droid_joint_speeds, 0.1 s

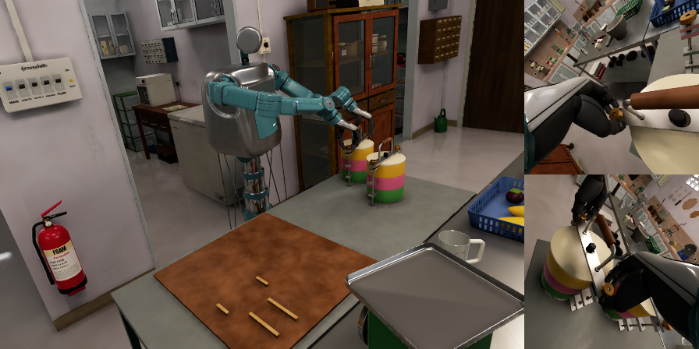R joints 87 22 -100 87 57 -49 48, 545 -18 198, 0 0 -100, 84 54 0, 26, tips 14 26 124, 24 67 125, 6 67 125. L joints 51 19 -46 91 10 -101 69, 564 181 199, 0 0 -100, -85 -53 0, 25, tips 17 -26 124, 24 -67 125, 5 -66 124. Torso joints 395. Base. Camera 985 -1461 714, -50 78 -38, 86 49 -11

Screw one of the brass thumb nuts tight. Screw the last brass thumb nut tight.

[0.00, 0.00, 0.00, 0.00, 0.00, 0.00, 0.00, 0.78, -0.004, 0.029, 0.000, 0.000, -0.021, 0.000, 0.000, -0.029, 0.000, 0.01, -0.01, 0.00, -0.04, 0.00, 0.03, -0.01, 0.79, -0.006, -0.025, 0.000, -0.005, 0.020, 0.000, 0.001, 0.019, 0.001, 0.000, 0.000, 0.000, 0.00]
